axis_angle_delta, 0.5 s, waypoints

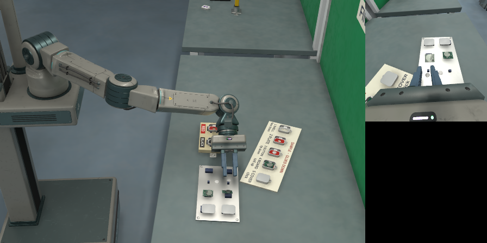R 698 -426 41, -1 -79 -62, -100 2 0, 21. Camera 493 -1566 1101, 4 80 -60, 100 -5 0

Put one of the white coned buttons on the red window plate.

position: -0.2 0.0 -2.2; rotation: -0.41 -0.31 0.86 0.2
